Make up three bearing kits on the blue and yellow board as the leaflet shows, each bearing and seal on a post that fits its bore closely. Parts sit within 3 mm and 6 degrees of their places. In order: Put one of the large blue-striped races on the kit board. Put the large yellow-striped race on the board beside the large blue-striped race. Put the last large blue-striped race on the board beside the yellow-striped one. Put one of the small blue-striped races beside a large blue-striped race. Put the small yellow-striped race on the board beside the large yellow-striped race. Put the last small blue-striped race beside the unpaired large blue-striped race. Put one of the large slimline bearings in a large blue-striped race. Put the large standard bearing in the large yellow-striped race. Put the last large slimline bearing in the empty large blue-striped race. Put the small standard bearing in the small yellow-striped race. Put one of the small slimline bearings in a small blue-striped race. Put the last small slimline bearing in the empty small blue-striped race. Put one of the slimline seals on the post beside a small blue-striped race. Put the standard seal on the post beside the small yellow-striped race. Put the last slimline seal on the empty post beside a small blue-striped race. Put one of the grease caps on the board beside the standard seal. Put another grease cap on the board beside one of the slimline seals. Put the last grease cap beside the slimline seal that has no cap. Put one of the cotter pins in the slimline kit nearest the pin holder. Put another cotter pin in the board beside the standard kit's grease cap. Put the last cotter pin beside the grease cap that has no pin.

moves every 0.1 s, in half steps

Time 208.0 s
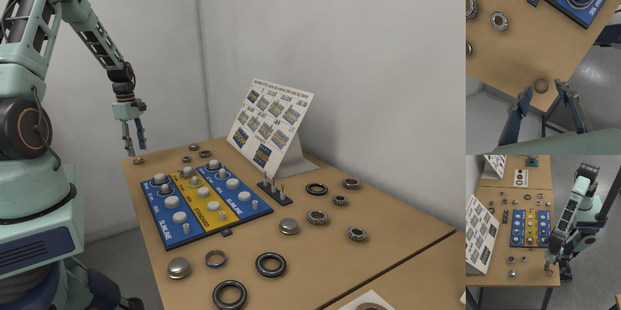C524 R399592492500600499468499405058e396466425

R492530516
R499518504
R500508500
hold
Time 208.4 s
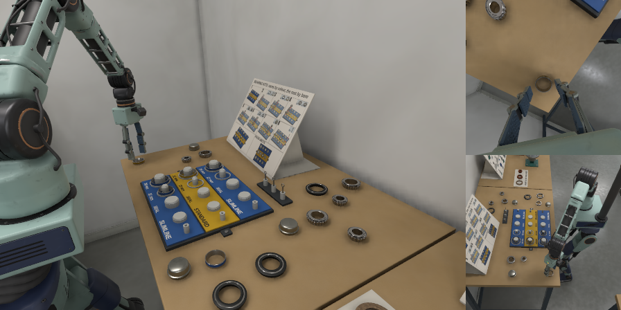C524 R398596494500600500468500405058e396469428

R500502500
hold
hold
hold
R500510500
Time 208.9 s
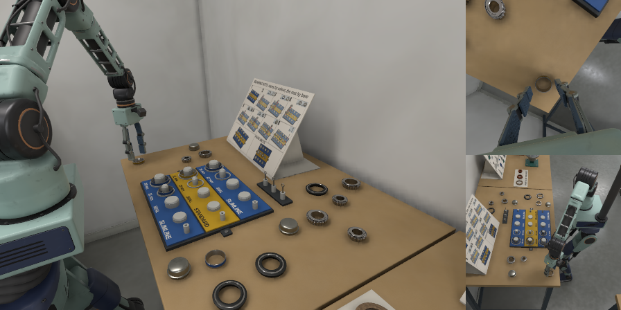C524 R397597494500600500468500405058e396469428

R500518500
R500522500
R500522500
R500516500
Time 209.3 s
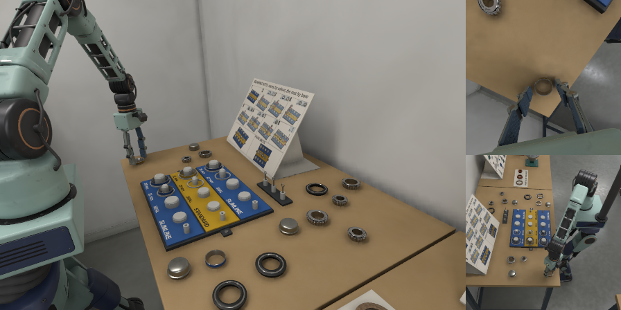C524 R397602494500600500468500405058e396471430

R500508500
hold
hold
R500500500500500500478
hold
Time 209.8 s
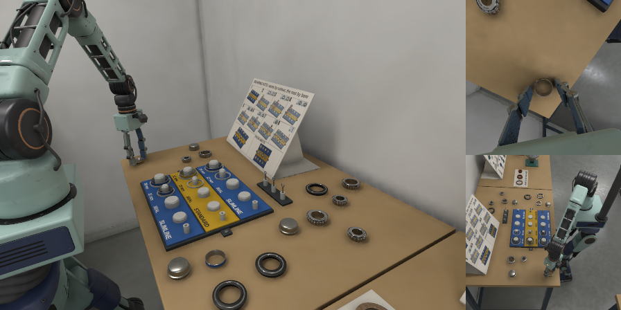C524 R397602494500600500468500405056e396472430

hold
hold
hold
hold
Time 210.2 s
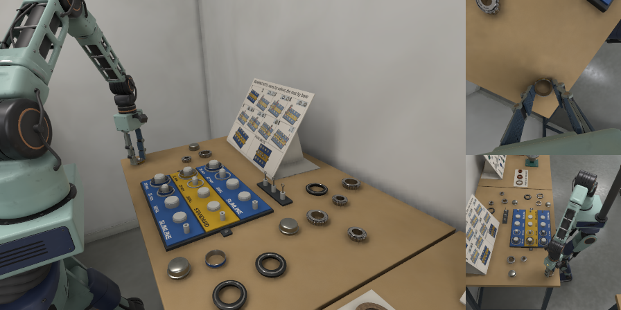C524 R397602494500600500468500405044e396472430

hold
hold
R500478498
R505454495
R522436480
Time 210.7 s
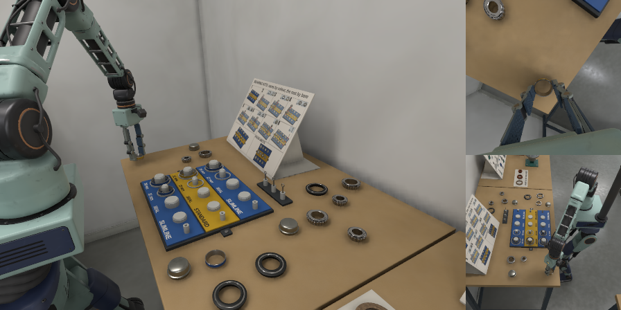C524 R398596493500600501468501405044e396469428

R543432465
R562446448
R572468438
R575488435
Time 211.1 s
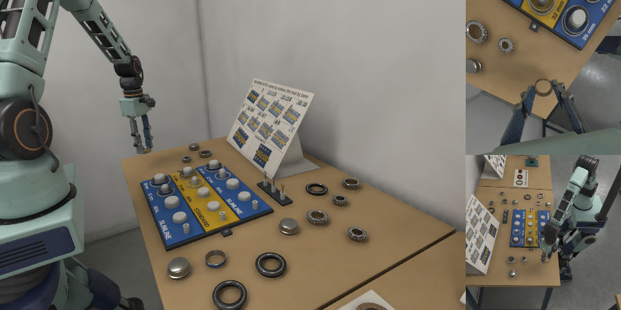C524 R412586481500600501468501405044e401459417

R575496435
R577498434
R578498432
R578500432
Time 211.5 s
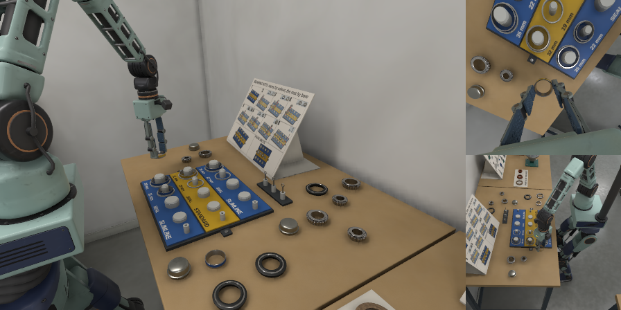C524 R429586467500600501468501405044e408454409

R578500432
R579500434
R578500432
R578502432
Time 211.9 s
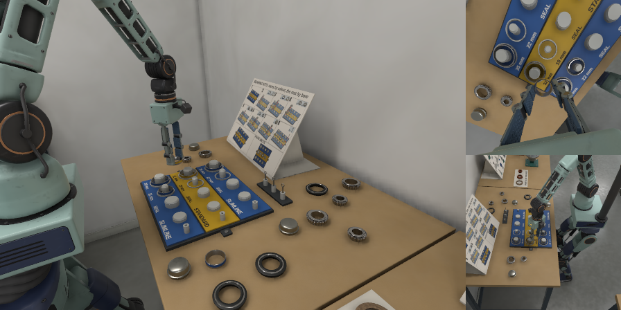C524 R446586452500600501468501405044e415451402

R577506434
R572518438
R563528446
R538536468
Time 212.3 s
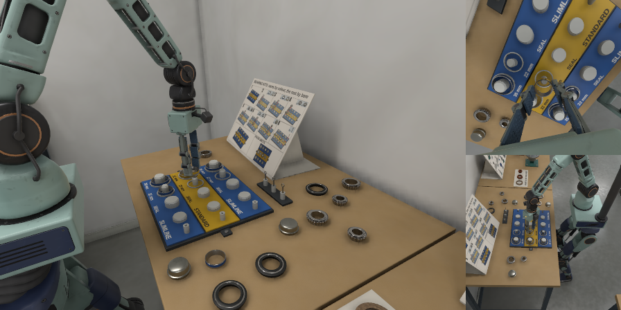C524 R461590439499600501468500405044e423452398

R513538487
R501526498
R500512500
R500504500
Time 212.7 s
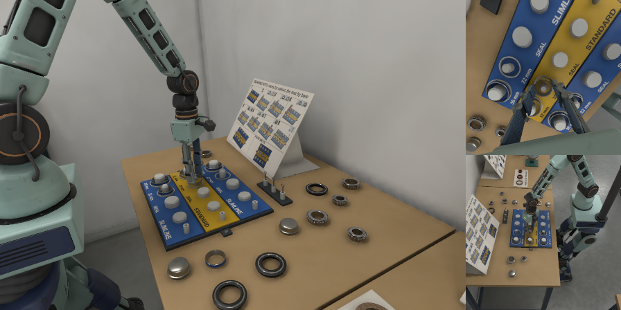C524 R462595439500600500468500405044e426454401

R498502500
hold
R500500500
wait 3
R499504502
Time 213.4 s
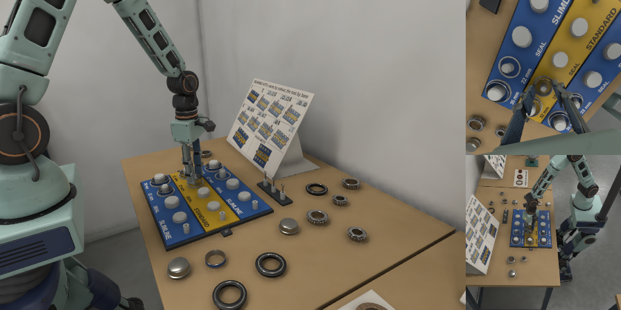C524 R462595439500600500468500405044e426455401

R499508502
R499510502
R498512500
R500512500
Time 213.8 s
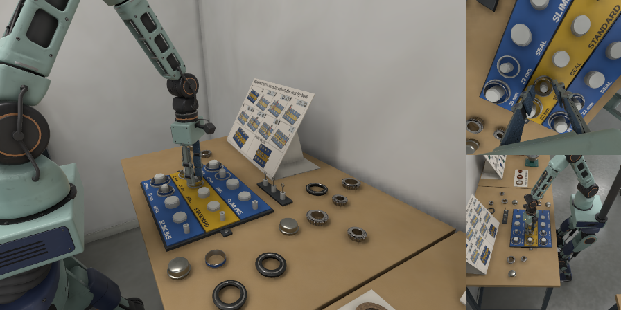C524 R461598439500600500468500405044e427456402

R500508500
hold
hold
R500500500500500500510
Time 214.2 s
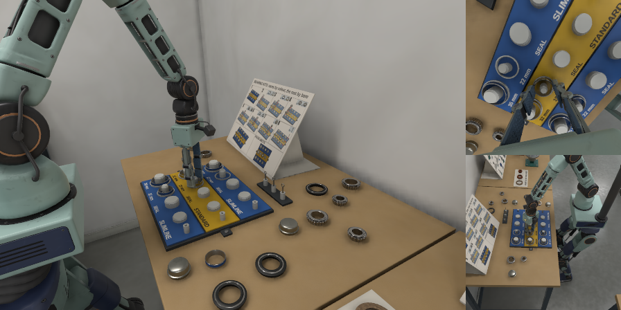C524 R461599439500600500468500405044e427456403

R500500500500500500509
hold
hold
R500496500
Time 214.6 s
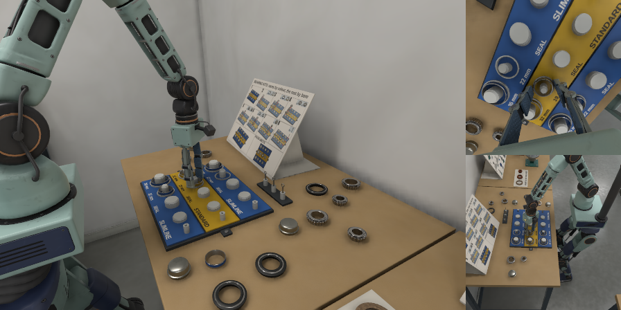C524 R461599439500600500468500405053e427456403

R501480498
R504460489
R509454461
R518458428498500500505
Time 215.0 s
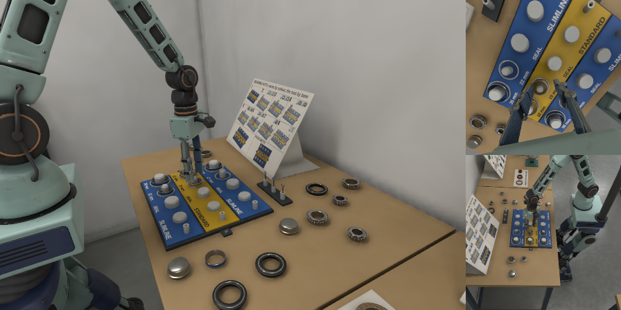C524 R463590433500600500468500405053e424452397

R523474408
R526488401
R525496399
R527498397
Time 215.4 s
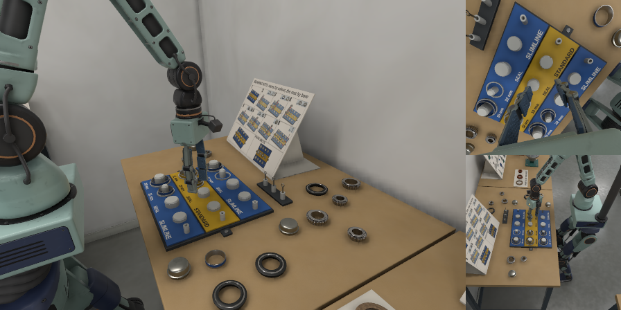C524 R468588411500600500468500405058e424447385

R527500397
R527500397
R527500397
R526500395
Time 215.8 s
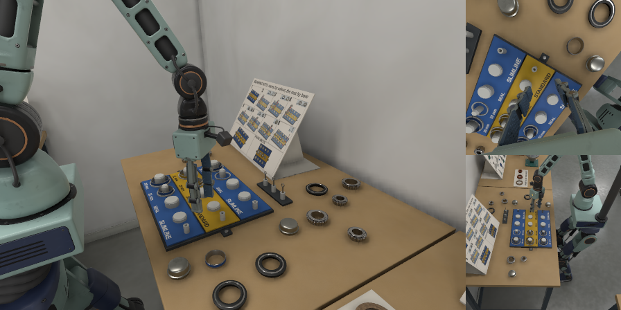C524 R474588392500600500468500405058e426446376

R527502397
R525504399
R525514399
R523524406
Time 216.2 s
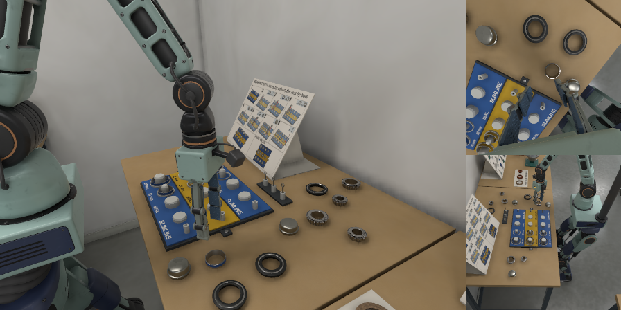C524 R480590367500600500468500405058e430446369

R516534437
R509534469
R504524489
R501514498
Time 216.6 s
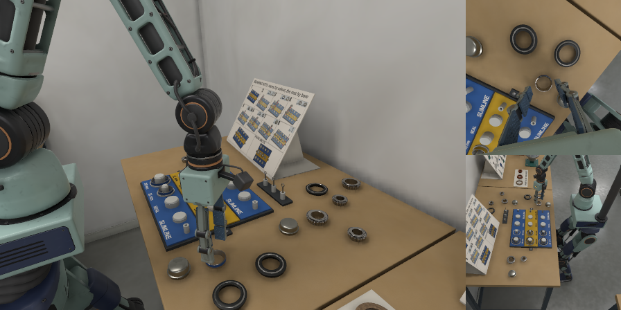C524 R482596360500600500468500405058e438450366

hold
hold
R500500500
hold
hold
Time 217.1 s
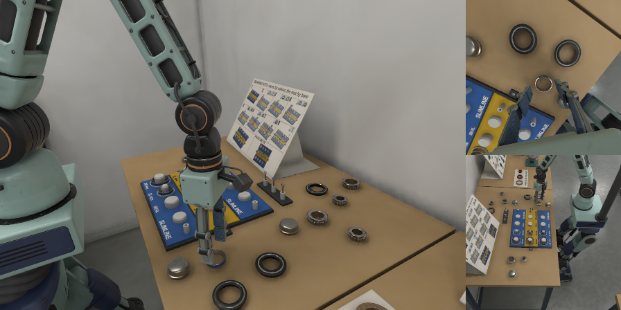C524 R482596360500600500468500405058e439450366

R500510500
R500520498
R500524498
R500524500
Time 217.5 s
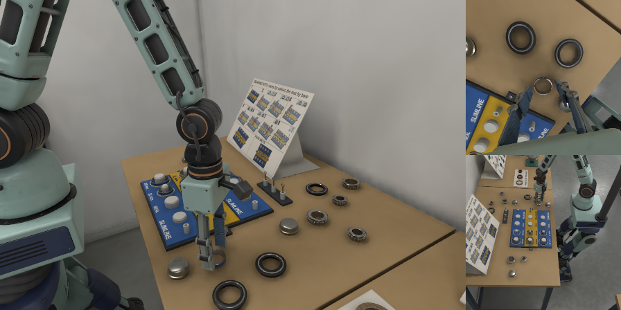C524 R482600360500600500468500405058e442452366

R500516502
R500508500
hold
hold
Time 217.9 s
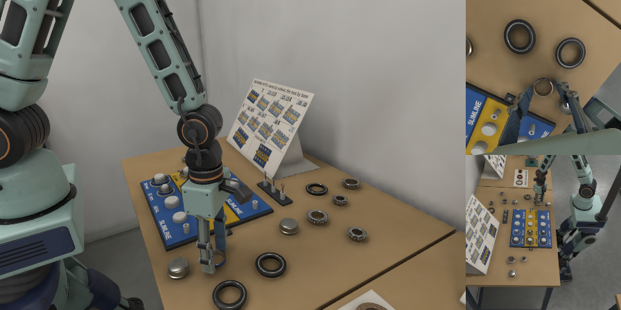C524 R482602360500600500468500405058e444453366

R500500500500500500478
hold
hold
hold
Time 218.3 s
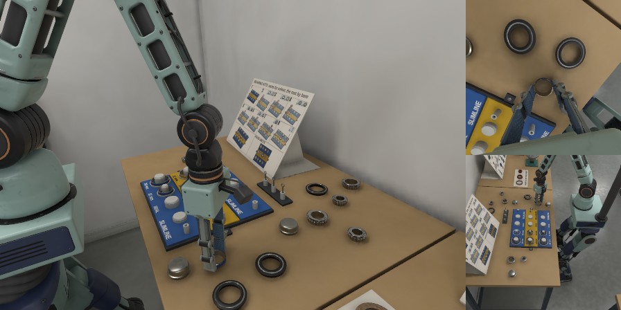C524 R482602360500600500468500405044e444453366

hold
hold
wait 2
R500476502500500500490
R500450508
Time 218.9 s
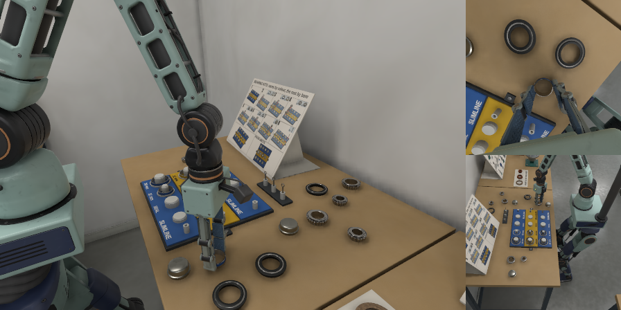C524 R482600360500600500468500405044e442452366

R500434533
R500434562
R502450586
R501472598
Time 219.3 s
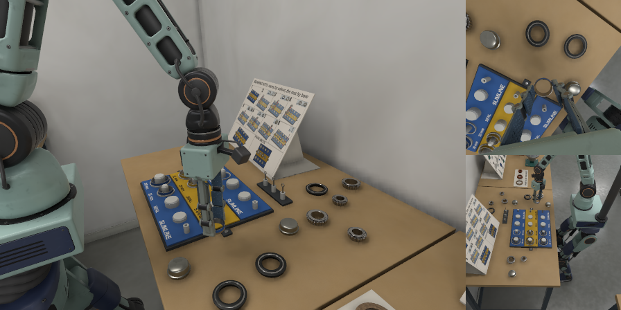C524 R482587372500600499468499405044e430446371

R503490606
R502498611
R502500611
R503500606
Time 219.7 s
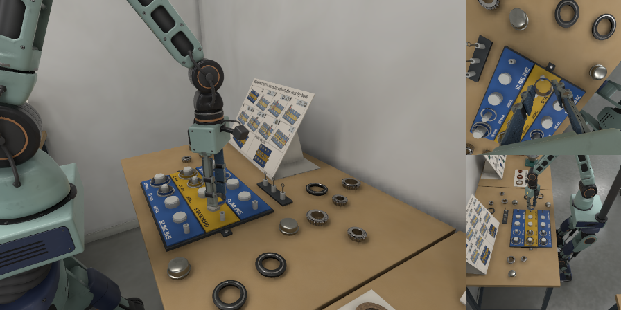C524 R482586396500600499468499405044e429448380

R501502607
R501502607e511516537
R501500609
R503500608
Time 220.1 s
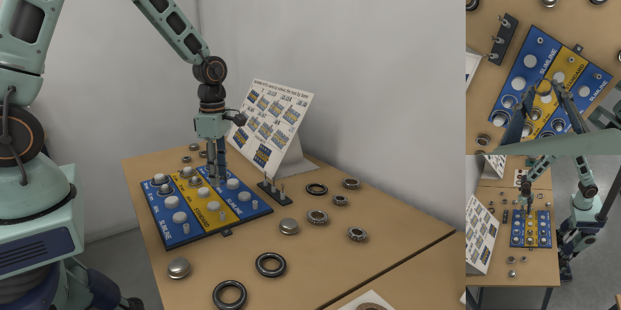C524 R482586419500600499468499405044e431452389

R501504607
R501506609
R503516600
R502528588
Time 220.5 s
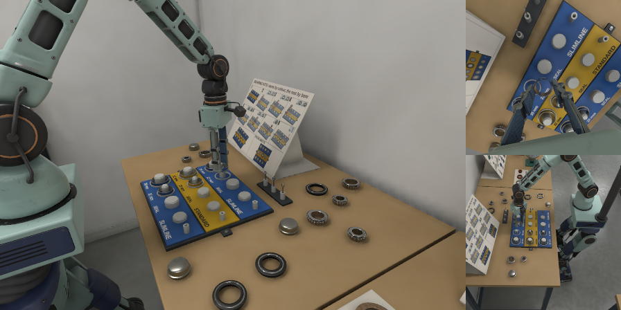C524 R483588442499600499468499405044e434458401

R501538555
R501538520
R500526502
R501514498
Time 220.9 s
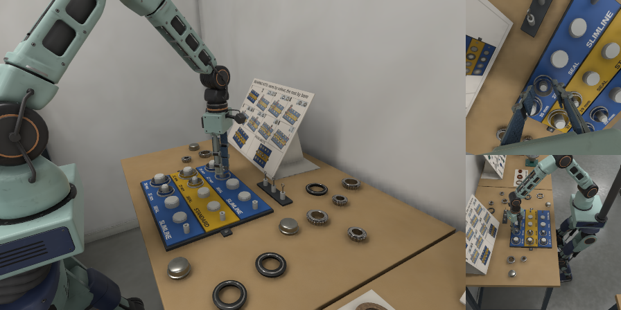C524 R483595450500600499468499405044e437464407

R500504500
R500502500
hold
hold
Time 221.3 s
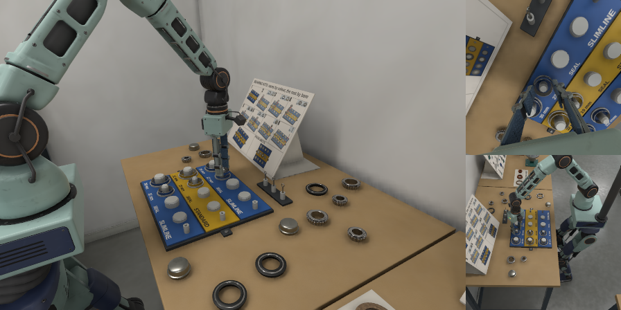C524 R483596450500600500468500405044e437464408

hold
R500502500
R498506500
R498510500
R498514500
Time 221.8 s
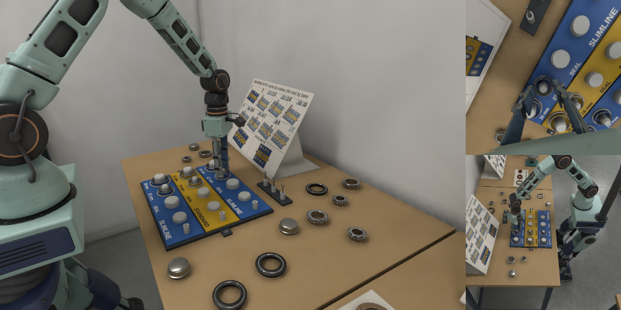C524 R483597450500600500468500405044e437465408

R500512500
R500508500
hold
hold
R500502500500500500510
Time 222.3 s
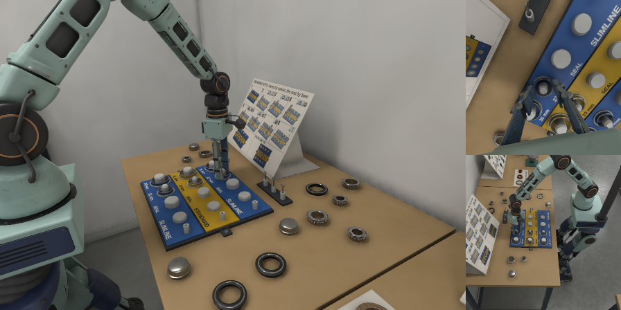C524 R483599450500600500468500405044e438466409

R500502500500500500509
hold
hold
R500488500
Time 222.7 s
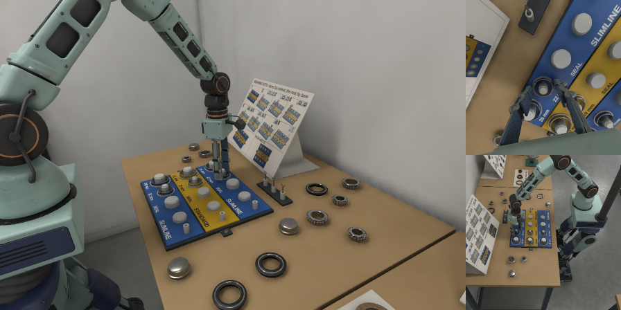C524 R483599450500600500468499405053e438466409

R501468498500498498500
R515454484499496496500
R534452463499494496500
R555462446499492494515
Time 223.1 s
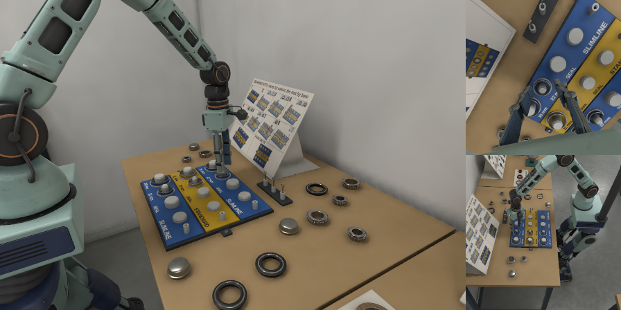C524 R486591446502600499471500404053e436461404

R569474436498490492500
R577486436498488492500
R581494442498488490500
R584500445495486489500
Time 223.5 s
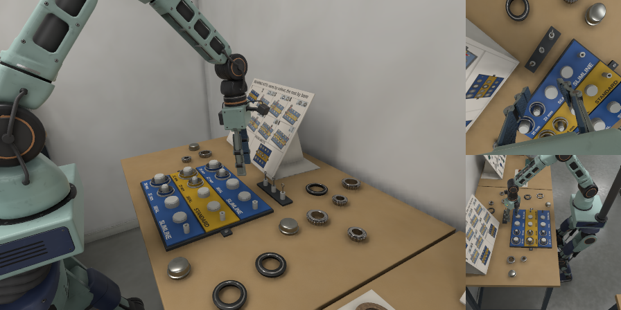C524 R503587432508600499479501402068e440460398

R585500451497484488500
R592500455497484488500
R592500464499484486500
R594500473499484486500
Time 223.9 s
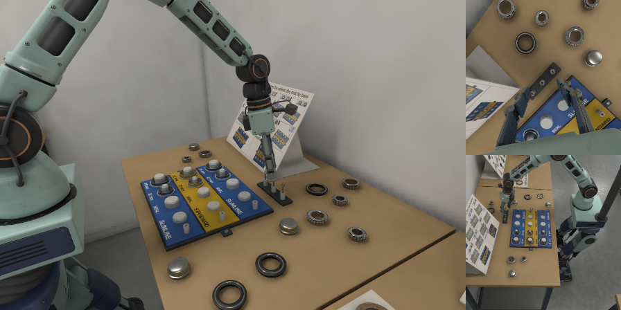C524 R522587423517598499491500400068e448464394

R596500481499484486500
R600500489499484486500
R600500495501484485500
R599500503501484485500
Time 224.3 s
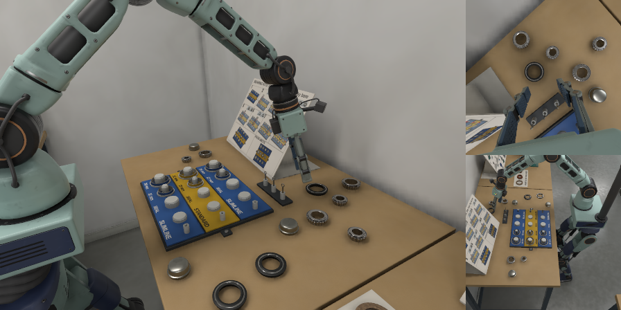C524 R544587420526596501503500400068e457471392

R599500509501484487500
R599502518501486487500
R596506522503488487500
R593512529504490489500
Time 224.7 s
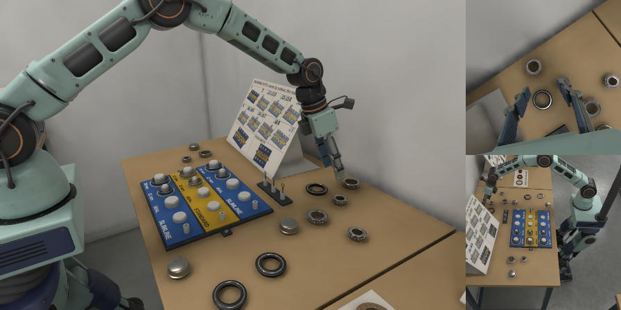C524 R566587423534594505514500401068e468484391

R588522533502492491500
R571530530503492493500
R544536520
R519528510501498496500
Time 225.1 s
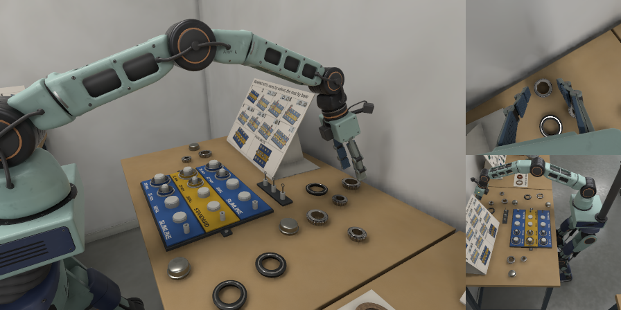C524 R581593428537593507519500402068e476503393

R506518507
R501508504
hold
R500502500
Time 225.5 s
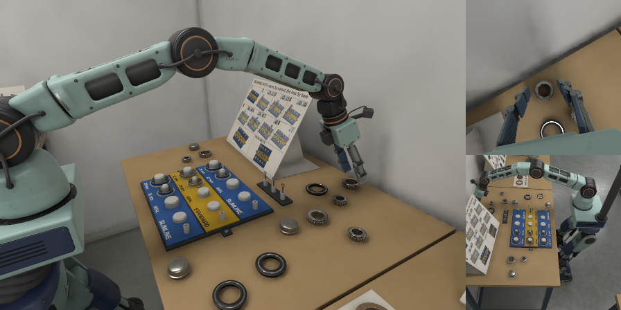C524 R581596429538592507520500402068e477505393

hold
hold
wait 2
R500508502
R501516504
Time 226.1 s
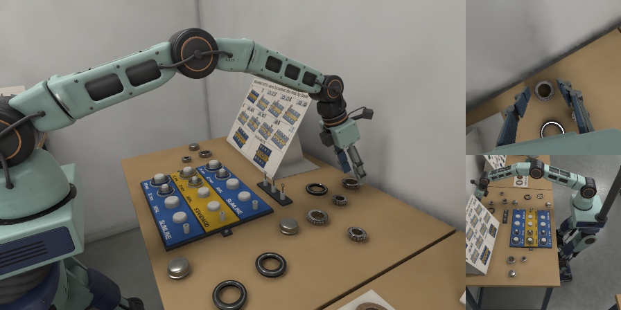C524 R581597429538592508520500402068e477505393

R501520504
R500520502
R500514500
R500506500
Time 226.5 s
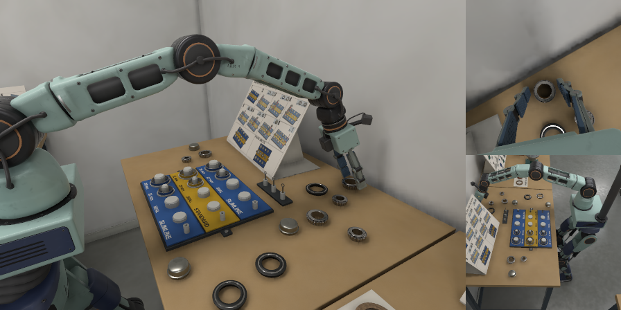C524 R582600430538592508520500402068e477508394

hold
R500500500500500500478
R500500500
hold
hold
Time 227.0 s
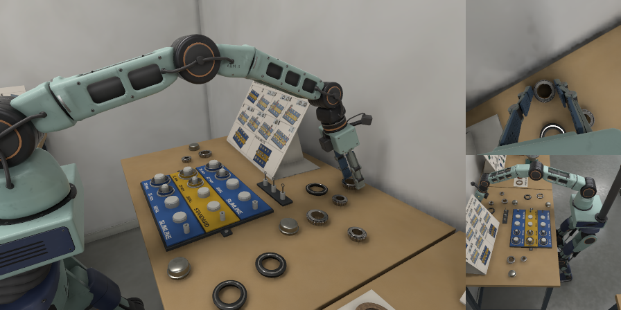C524 R581601430538592508520500402053e477508394

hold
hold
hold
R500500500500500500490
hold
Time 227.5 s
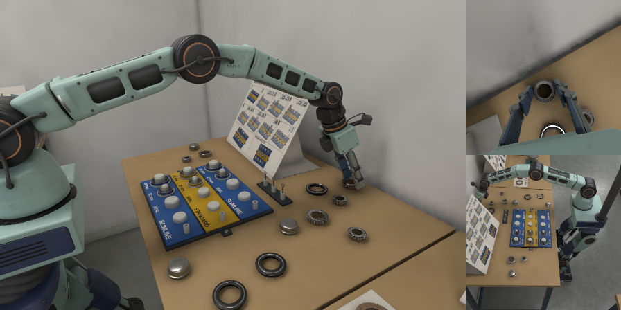C524 R581601430538592508520500402053e477508394

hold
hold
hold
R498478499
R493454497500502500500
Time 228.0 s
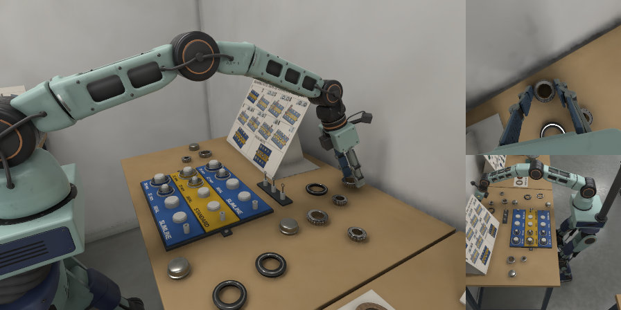C524 R581598429539592508519500402053e477506394

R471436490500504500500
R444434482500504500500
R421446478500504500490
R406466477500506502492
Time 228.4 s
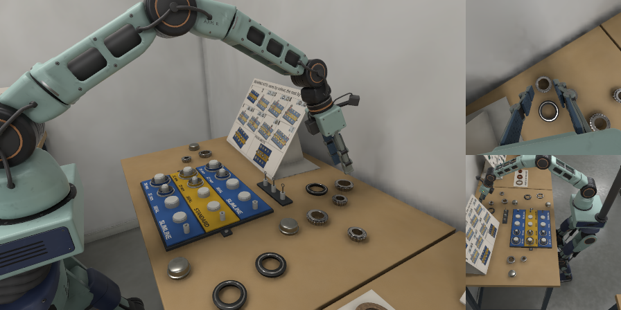C524 R568585426540592507516500401046e468486392

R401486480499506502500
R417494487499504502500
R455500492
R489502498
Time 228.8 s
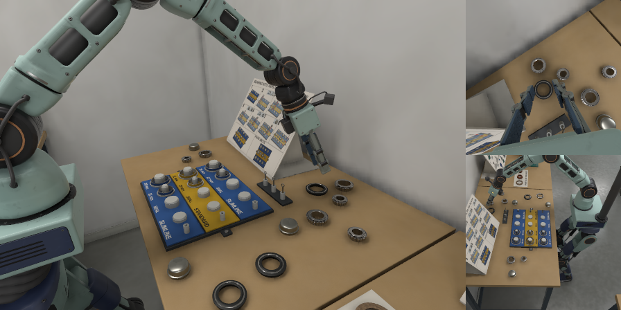C524 R554584423540592506514500401046e458472392

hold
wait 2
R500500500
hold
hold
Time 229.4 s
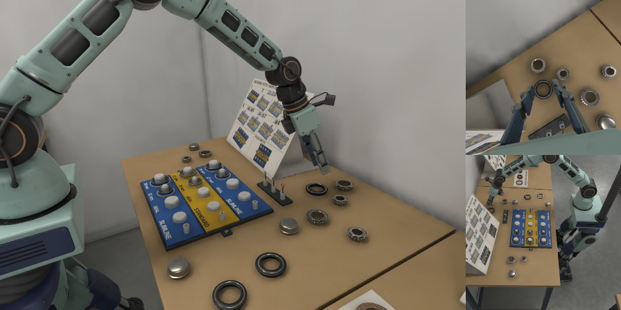C524 R554584423539592505514500401046e458472392

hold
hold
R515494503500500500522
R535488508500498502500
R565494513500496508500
